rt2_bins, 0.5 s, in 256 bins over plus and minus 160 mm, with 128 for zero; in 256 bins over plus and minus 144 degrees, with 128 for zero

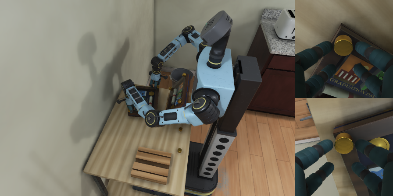R 394 -280 64, 5 -1 -100, 18 98 0, 28, tips 19 -22 131, 19 23 131, -19 19 131, -19 -23 131. L 503 -15 64, -5 -3 -100, 61 -79 0, 29, tips 19 22 131, 19 -23 131, -19 -19 131, -19 22 131. Base. Camera 180 797 1089, 17 -66 -73, -97 -23 -2

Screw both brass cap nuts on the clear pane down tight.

0 121 118 128 128 128 86 243 128 137 125 128 116 124 128 114 124 128 141 124 125 137 128 128 128 94 243 128 118 125 128 142 123 128 143 123 128 113 123 128 128 128
